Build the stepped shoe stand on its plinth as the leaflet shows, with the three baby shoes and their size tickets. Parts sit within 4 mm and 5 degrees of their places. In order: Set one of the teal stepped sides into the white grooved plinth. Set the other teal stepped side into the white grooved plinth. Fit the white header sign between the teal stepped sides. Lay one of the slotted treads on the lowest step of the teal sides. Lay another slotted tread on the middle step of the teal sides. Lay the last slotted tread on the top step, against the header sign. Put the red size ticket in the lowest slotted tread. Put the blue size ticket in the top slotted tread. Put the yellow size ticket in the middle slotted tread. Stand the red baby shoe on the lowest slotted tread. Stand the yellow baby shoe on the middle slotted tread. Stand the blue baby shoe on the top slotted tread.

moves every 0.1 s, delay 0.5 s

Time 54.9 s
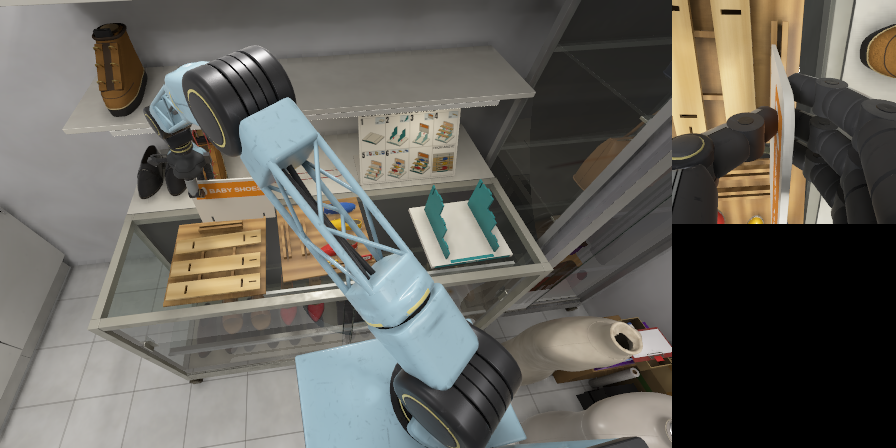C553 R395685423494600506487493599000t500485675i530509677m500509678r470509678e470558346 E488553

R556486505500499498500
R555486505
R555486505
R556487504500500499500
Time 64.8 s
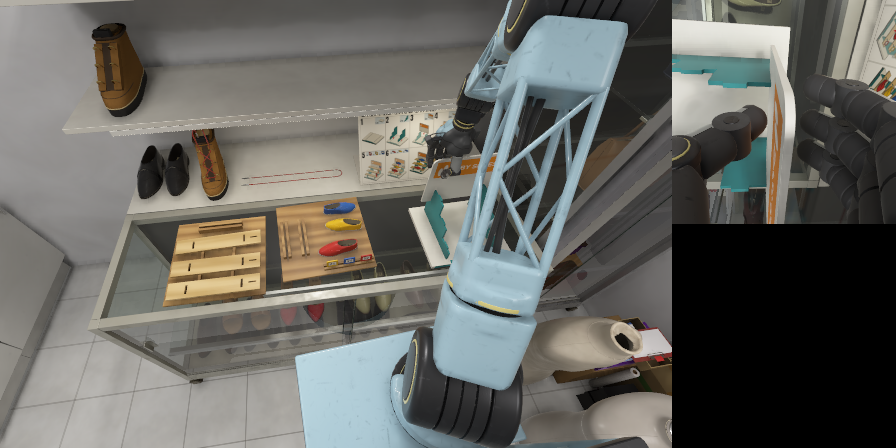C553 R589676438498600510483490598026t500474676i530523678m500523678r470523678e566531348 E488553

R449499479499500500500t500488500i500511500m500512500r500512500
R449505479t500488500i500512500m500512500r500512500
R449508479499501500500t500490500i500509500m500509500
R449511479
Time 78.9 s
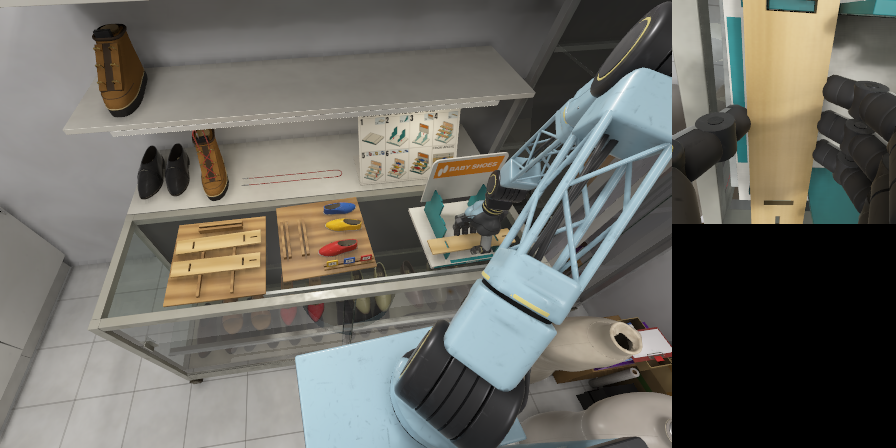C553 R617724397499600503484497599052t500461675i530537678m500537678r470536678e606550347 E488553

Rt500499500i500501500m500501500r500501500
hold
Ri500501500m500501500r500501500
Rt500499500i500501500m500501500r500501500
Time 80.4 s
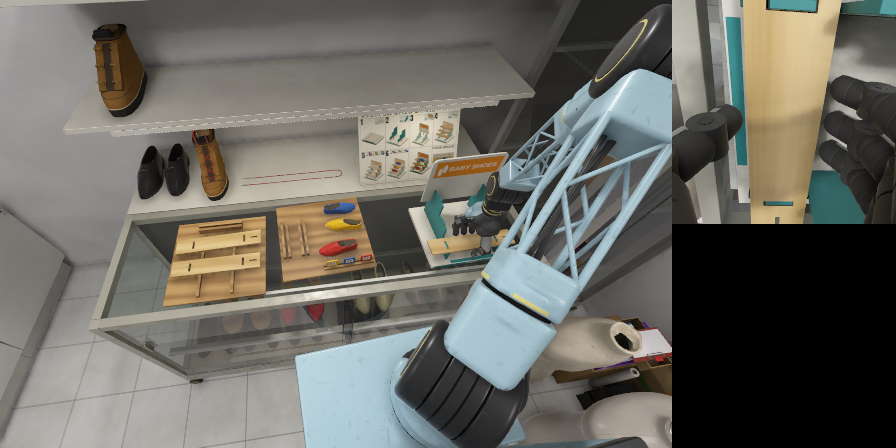C553 R617726397499600503484497599067t500454675i530544678m500544678r470544678e606550348 E488553

R464463498
R451478497
R444491496
R442500496
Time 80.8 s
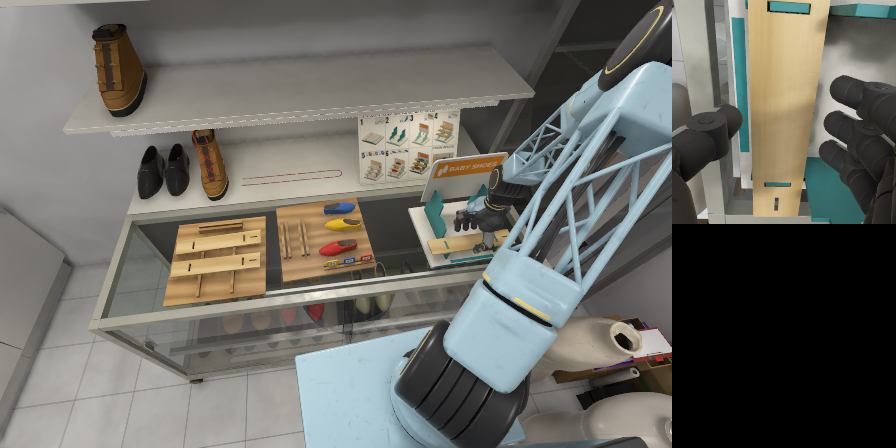C553 R616717397499600503484497599067t500454676i530544678m500543678r470544678e604544343 E488553

R442503496
R442504495499501501500
R442504496
R442505496
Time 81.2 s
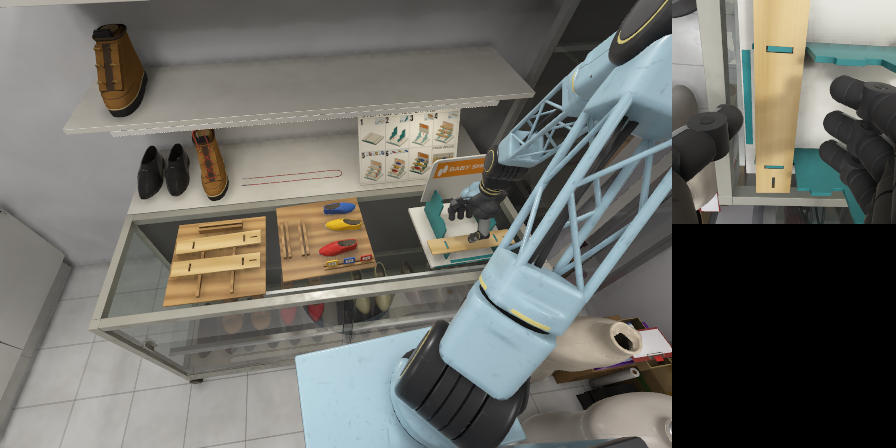C553 R603701396500600503484497599066t500454676i530544678m500543678r470544678e593531337 E488553

R442505496
R442505495500500500500
R442504495
R441505495
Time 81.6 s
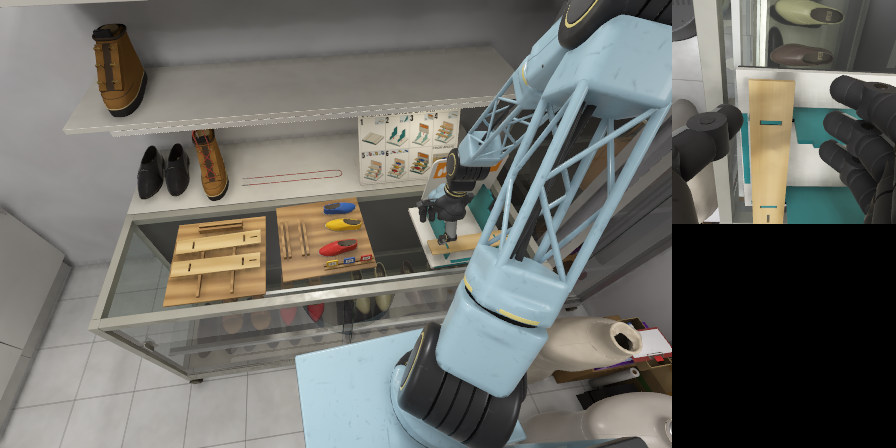C553 R579702394499600503485497599066t500454676i530544678m500543678r470544678e577528341 E488553

R442505496
R442505496
R442505496
R442505495500501501500
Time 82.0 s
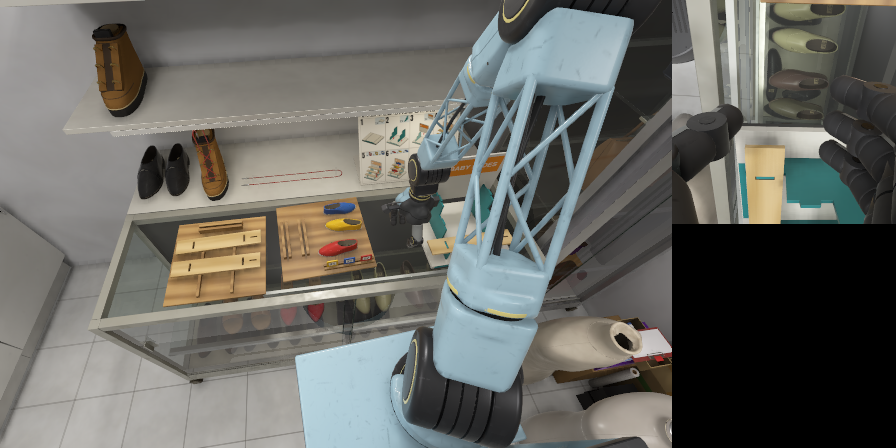C553 R555704393499600502485498599066t500454676i530544678m500543678r470544678e560528346 E488553

R442504495
R443504495
R442505496500500500500
R442505496
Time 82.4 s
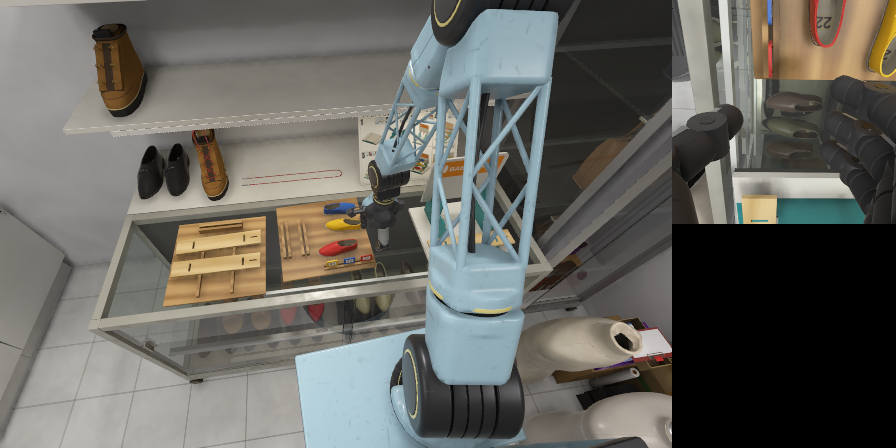C553 R530706391500600502485498599066t500454676i530544678m500543678r470544678e542528349 E488553

R442504496e464509496
R443504495
R443504495
R442504495
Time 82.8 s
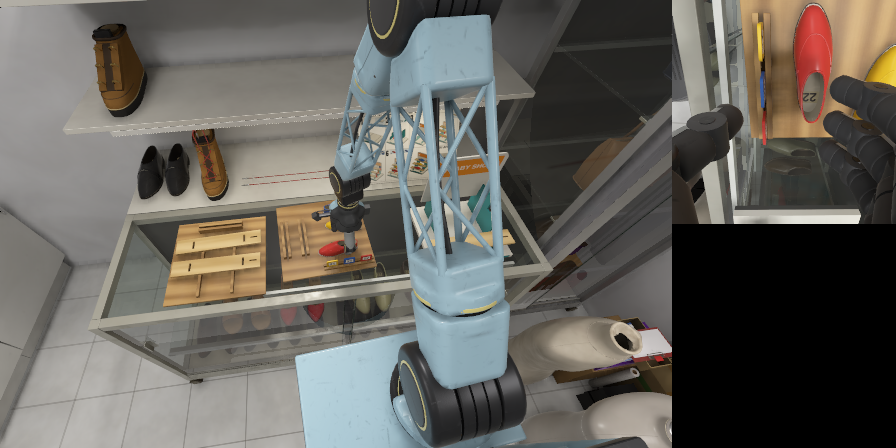C553 R506708389499600502486498599066t500454676i530544678m500543678r470544678e524530349 E488553

R442505495500501500500
R442504496
R443504496
R442504495
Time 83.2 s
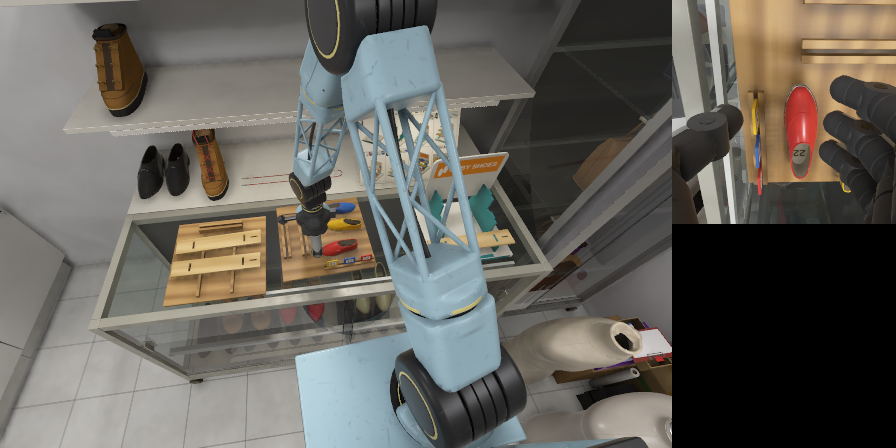C553 R482710388500600502486498599066t500454676i530544678m500543678r470544678e507534348 E488553

R442504495
R442503495
R443503495
R443503496
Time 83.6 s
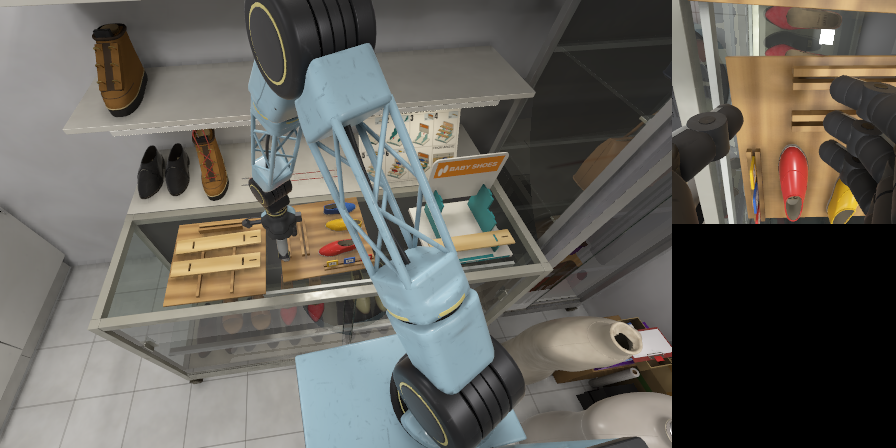C553 R457712386500600502487498599066t500454676i530544678m500543678r470544678e491539344 E488553

R443504496500501501500
R446503496e477520495
R451502496
R463501497
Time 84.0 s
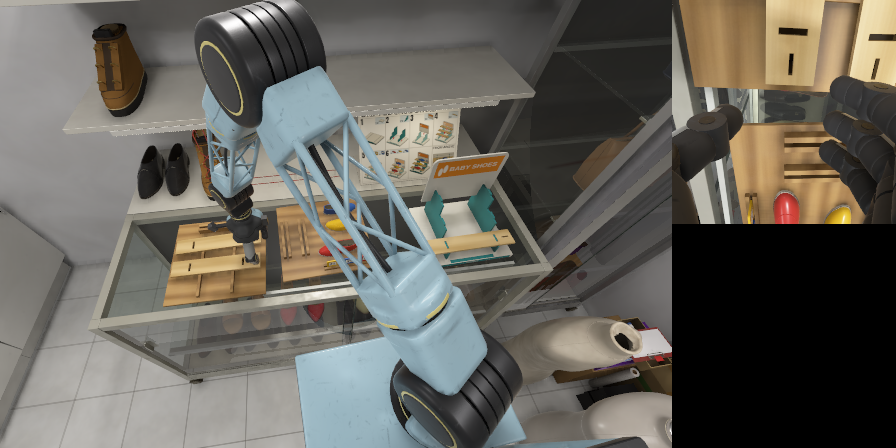C553 R433714385501600502487498599066t500454676i530544678m500543678r470544678e478546341 E488553

R475500498
R487499499
hold
hold
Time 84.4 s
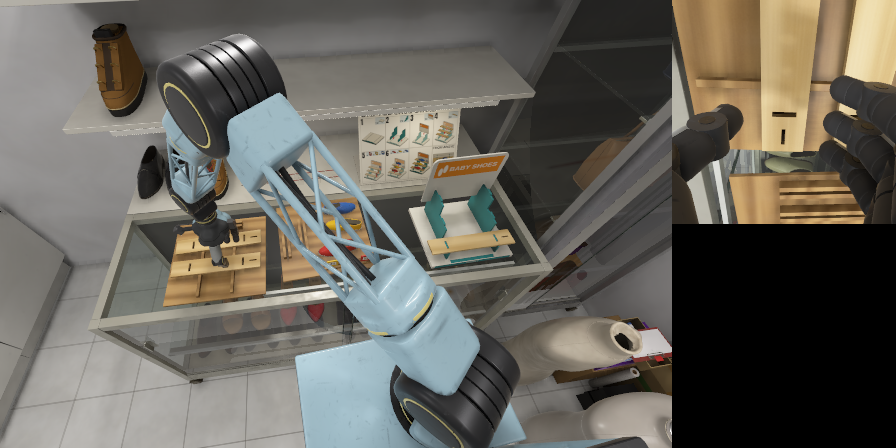C553 R409715383500600502488498599066t500454676i530544678m500543678r470544678e466554338 E488553

hold
hold
hold
R501500500
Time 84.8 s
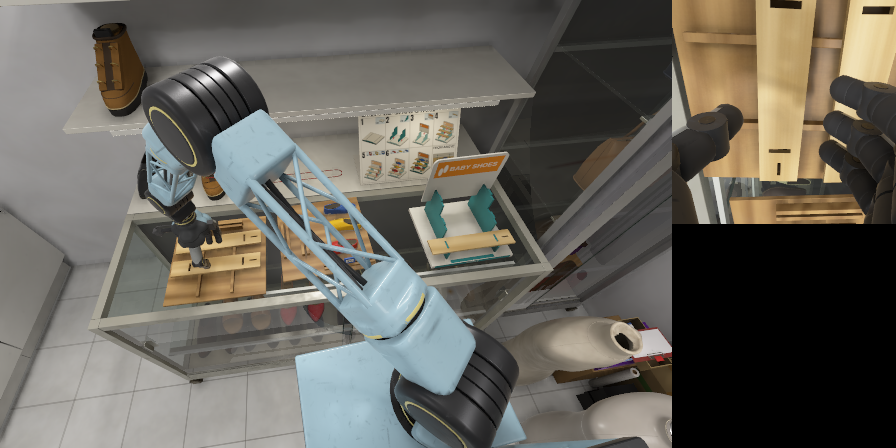C553 R397715382500600502488498599066t500454676i530544678m500543678r470544678e460559336 E488553

R502500500
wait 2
R500500500
hold
R500505500
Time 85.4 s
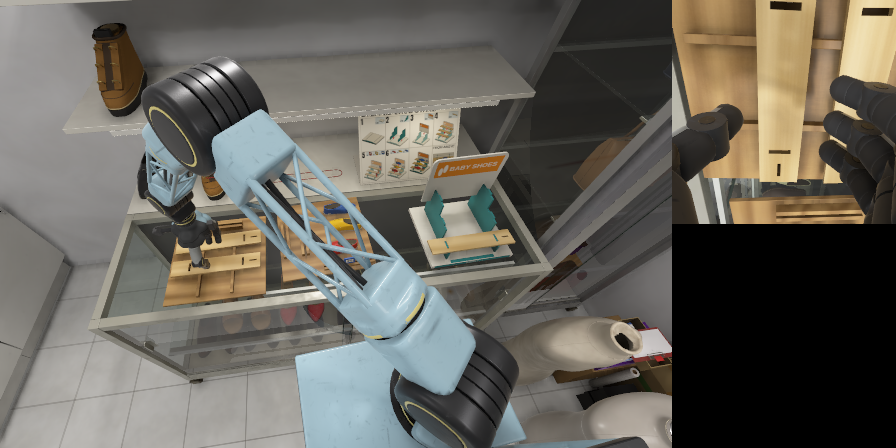C553 R397715382500600502488498599066t500454676i530544678m500543678r470544678e460559336 E488553

R500512500
R499522500
R498529500
R499530500500499500500
R500526500
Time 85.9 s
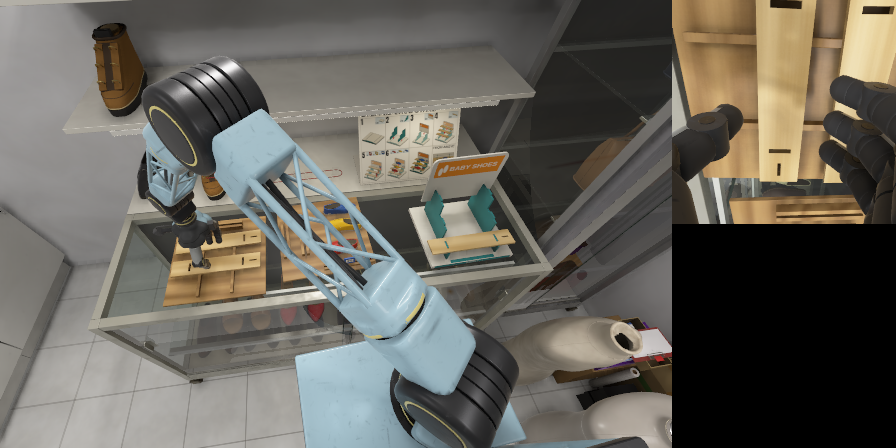C553 R397715382500600502488498599066t500454676i530544678m500543678r470544678e461559336 E488553

R500521500
R500517500501500501500
R501512499
hold
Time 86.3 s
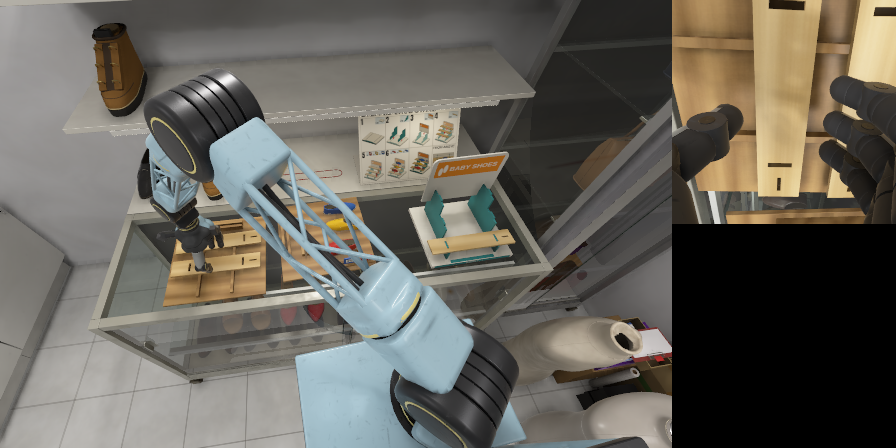C553 R397724382500600502488498599066t500454676i530544678m500543678r470544678e458565338 E488553

hold
R500500500
hold
R500500500t500503500i500497500m500497500r500496500
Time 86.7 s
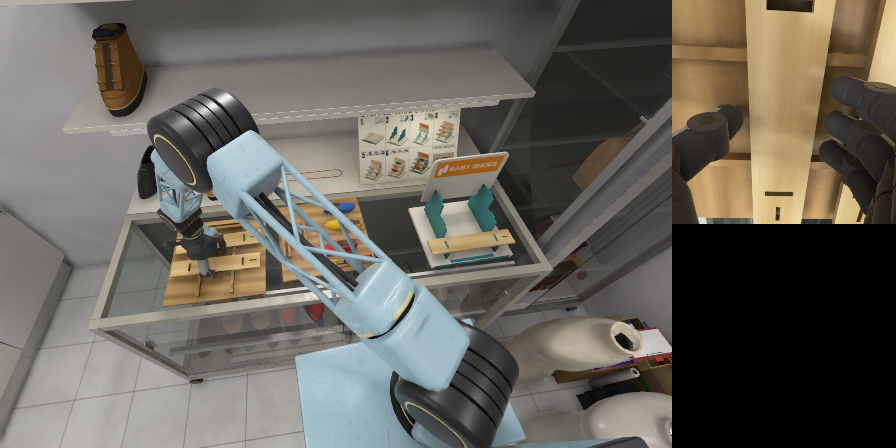C553 R397733382500600502487498599066t500454676i530544678m500543678r470544678e455572340 E488553

Rt500505500i500495500m500495500r500495500
Rt500505500r500495500
Rt500505500i500495500m500495500r500495500
Rt500505500i500495500m500495500r500495500
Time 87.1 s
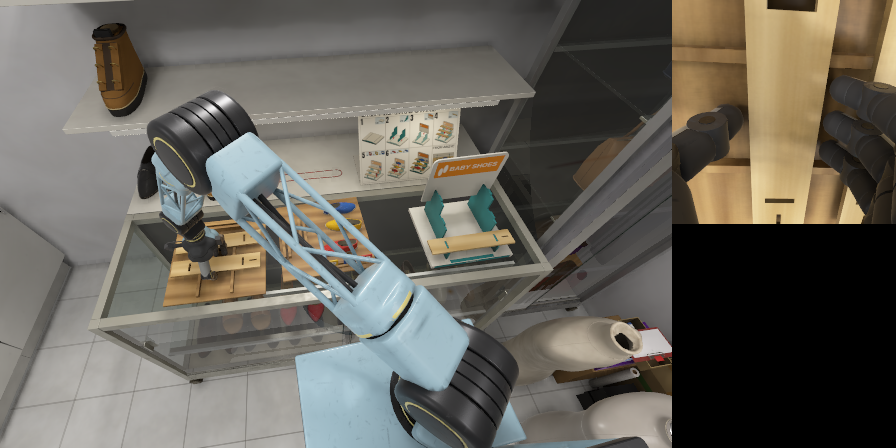C553 R397735382499600503487497599066t500454676i530544678m500543678r470544678e454572340 E488553

Rt500505500i500495500m500495500r500495500
Rt500501500i500500501m500499500r500499500
Rt500511498i500496499m500496499r500496499
Rt500521495i500491498m500491498r500491498
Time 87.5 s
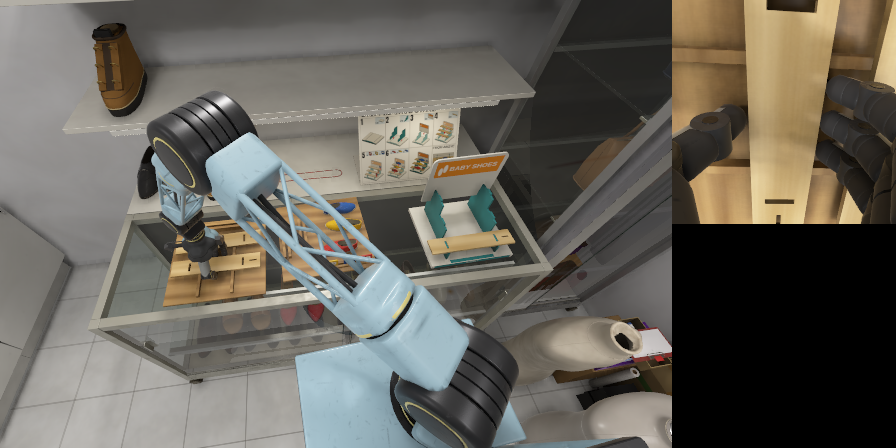C553 R397735382499600503487497599059t500458676i530540678m500540678r470540678e454572340 E488553

Rt500528492i500486497m500486497r500486497
Ri500487497
Rt500527492i500485497m500484497r500484497
R501496500
R501490500
R500483500
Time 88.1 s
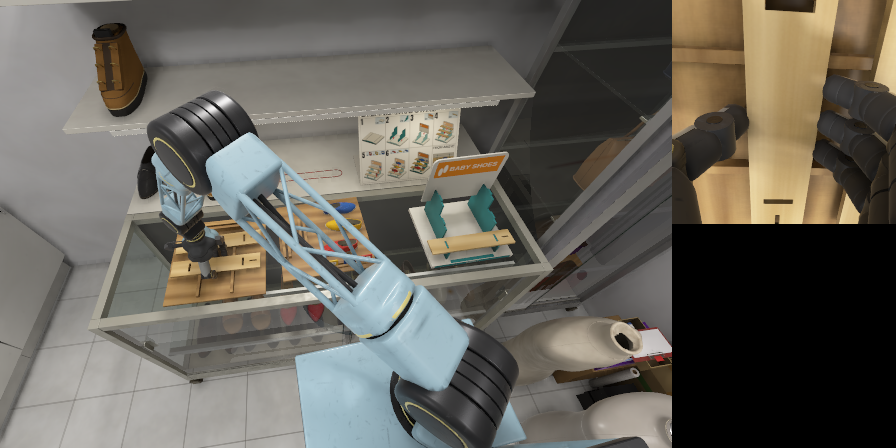C553 R397735382500600503487497599053t500461676i530537678m500537678r470537678e454572340 E488553

R500478500
R500478500
R500482500
R500489500
R500495500
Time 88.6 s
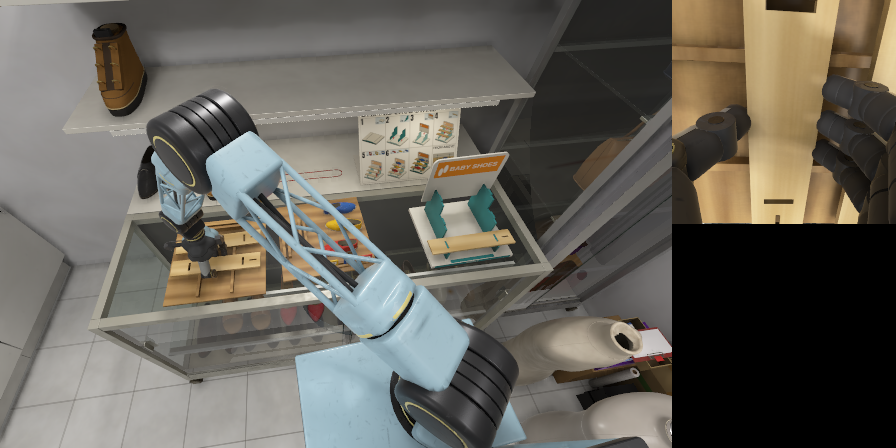C553 R397733382500600503487497599052t500461676i530537678m500537678r470537678e455571340 E488553

hold
hold
hold
R510497501
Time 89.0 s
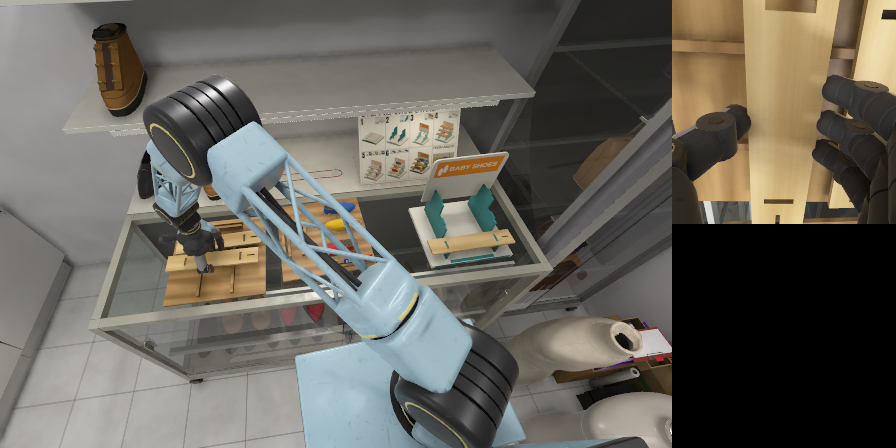C553 R397725382499600503487497599052t500461676i530537678m500537678r470537678e457565338 E488553

R522494503
R536490505
R545489506
R551489507
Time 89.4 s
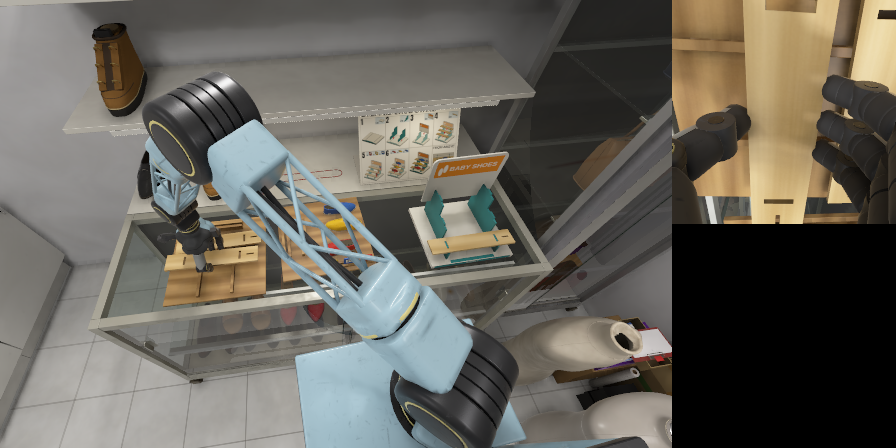C553 R397724382500600503487497599052t500461676i530537678m500537678r470537678e457564338 E488553

R554489507
R556489507
R556489507
R555490507
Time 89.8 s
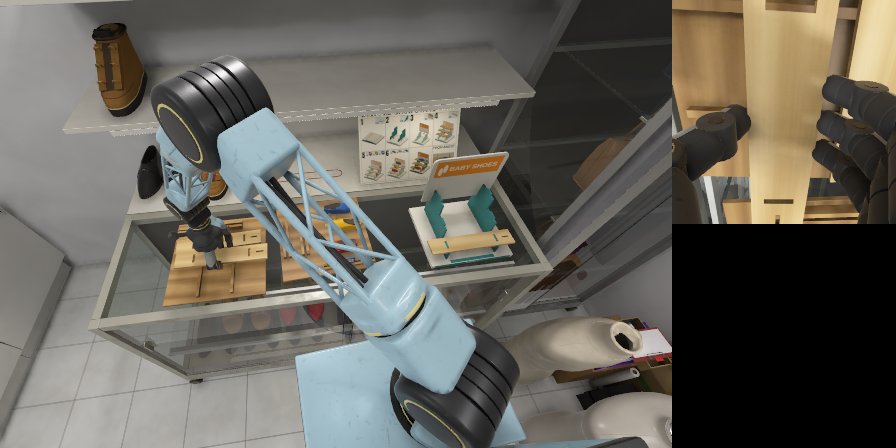C553 R407721383499600503487497599052t500461676i530537678m500537678r470536678e462560339 E488553

R555490507
R555490507499499499500
R555490507e536484509
R556490507e536485508
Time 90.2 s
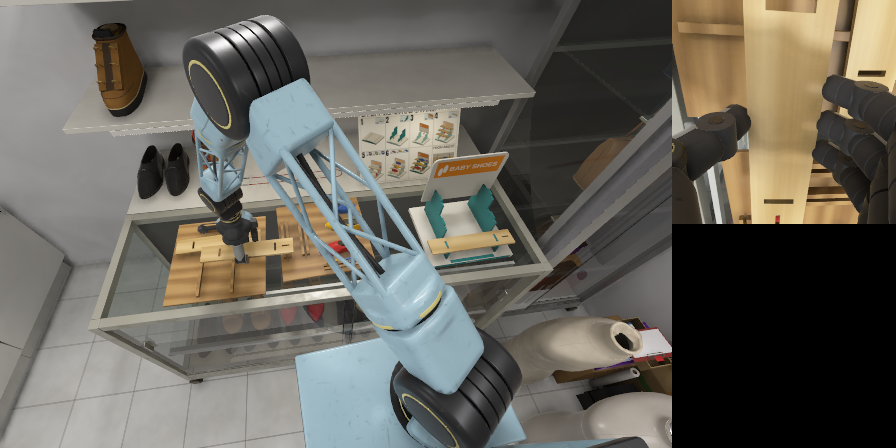C553 R430716386499600503487497599052t500461676i530537678m500537678r470536678e474550342 E488553

R556491507e536485506
R555491507e536487505
R555491507500500499500e536488504
R556490507
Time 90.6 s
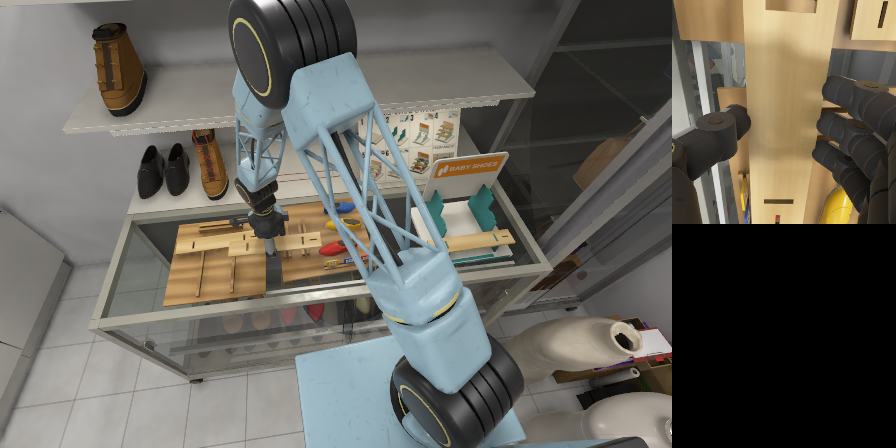C553 R453712389499600502486498599052t500461676i530537678m500537678r470536678e488542345 E488553

R556491507
R556491508
R555492508
R555491507
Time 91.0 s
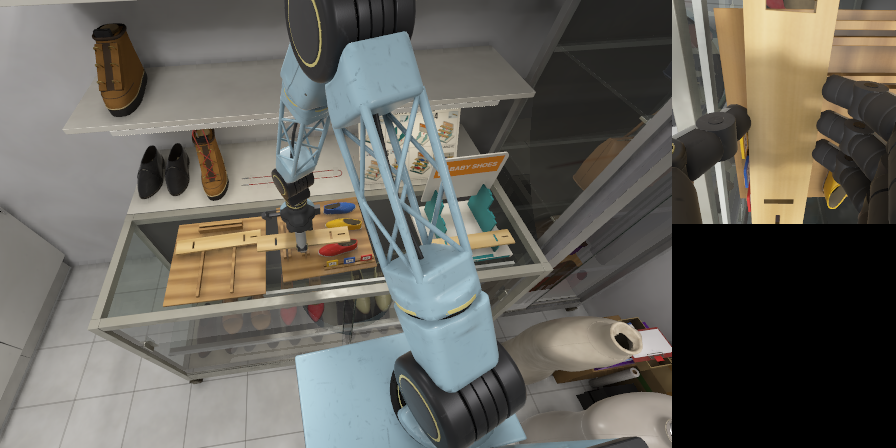C553 R476709391499600502486498599052t500461676i530537678m500537678r470536678e504535348 E488553

R555491506500499500500
R556491507
R556492507500500499500
R555492507
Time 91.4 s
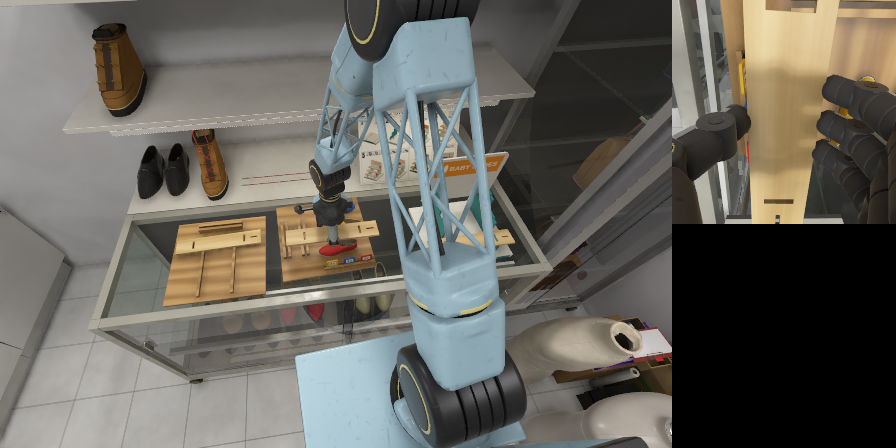C553 R500705394499600502486498599052t500461676i530537678m500537678r470536678e520531348 E488553

R555492507
R556492507
R556492507
R555492507
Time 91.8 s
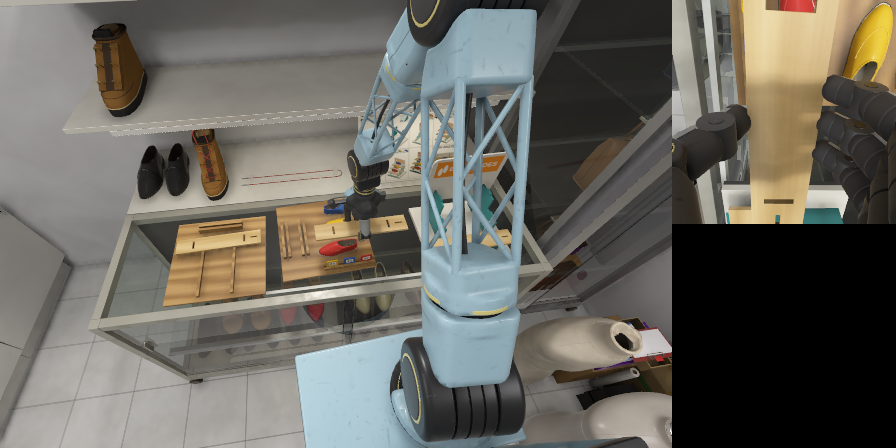C553 R523701397499600503485497599052t500461676i530537678m500537678r470536678e537527347 E488553

R555492507500499499500
R556492507
R556493507
R556493507e536504492
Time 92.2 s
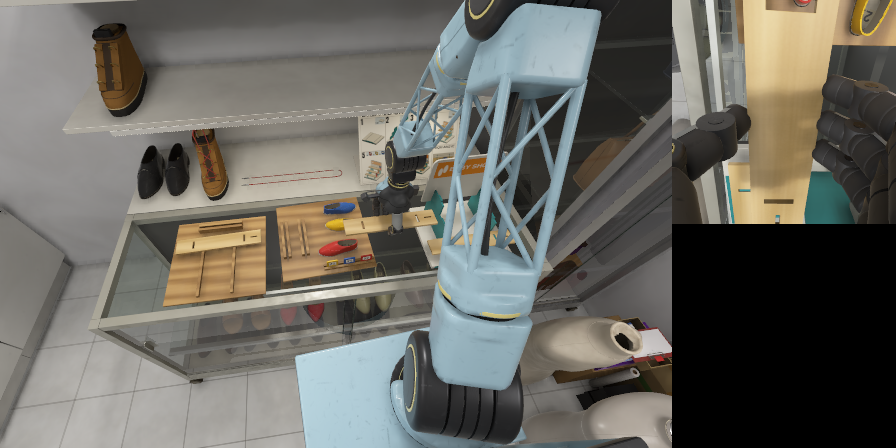C553 R546698400499600502485498599052t500461676i530537678m500537678r470536678e552526345 E488553

R555494507e535505492
R556496507e532507494
R554500507e529509498
R548509507e528514504
